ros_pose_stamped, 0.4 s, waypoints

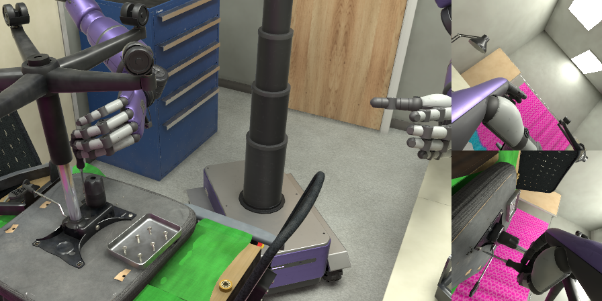R 434 -724 913, 28 -94 -19, 96 26 10, 26, tips 27 55 217, 37 106 219, 7 109 219, -21 104 212, -48 107 191. L 753 12 1081, -18 -98 10, -96 15 -24, 168, tips 26 18 216, 37 -182 218, 7 -183 219, -22 -184 213, -49 -181 180. Camera 1647 -705 1605, -81 26 -52, 29 96 2
right_pose: {position: {x: 0.4339, y: -0.7241, z: 0.9132}, orientation: {x: 0.493, y: 0.592, z: -0.356, w: 0.530}}
right_gripper: {position: 0.0263}
right_thumb: {thumb_x: 0.0266, thumb_y: 0.0553, thumb_z: 0.2173}
right_index: {index_x: 0.0368, index_y: 0.1064, index_z: 0.2192}
right_middle: {middle_x: 0.0073, middle_y: 0.1092, middle_z: 0.2191}
right_ring: {ring_x: -0.0214, ring_y: 0.1044, ring_z: 0.2121}
right_little: {little_x: -0.0483, little_y: 0.1066, little_z: 0.1909}
left_pose: {position: {x: 0.7535, y: 0.0117, z: 1.0807}, orientation: {x: 0.363, y: -0.564, z: 0.540, w: 0.509}}
left_gripper: {position: 0.1680}
left_thumb: {thumb_x: 0.0263, thumb_y: 0.0185, thumb_z: 0.2162}
left_index: {index_x: 0.0368, index_y: -0.1823, index_z: 0.2183}
left_middle: {middle_x: 0.0070, middle_y: -0.1829, middle_z: 0.2193}
left_ring: {ring_x: -0.0219, ring_y: -0.1840, ring_z: 0.2127}
left_little: {little_x: -0.0491, little_y: -0.1807, little_z: 0.1800}

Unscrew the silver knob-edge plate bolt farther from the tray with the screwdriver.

right_pose: {position: {x: 0.4372, y: -0.7215, z: 0.9142}, orientation: {x: 0.581, y: 0.507, z: -0.433, w: 0.468}}
right_gripper: {position: 0.0116}
right_thumb: {thumb_x: 0.0273, thumb_y: 0.0833, thumb_z: 0.2084}
right_index: {index_x: 0.0359, index_y: 0.0883, index_z: 0.2131}
right_middle: {middle_x: 0.0072, middle_y: 0.1039, middle_z: 0.2170}
right_ring: {ring_x: -0.0208, ring_y: 0.1014, ring_z: 0.2111}
right_little: {little_x: -0.0485, little_y: 0.1073, little_z: 0.1909}
left_pose: {position: {x: 0.7539, y: 0.0121, z: 1.0805}, orientation: {x: 0.363, y: -0.564, z: 0.540, w: 0.509}}
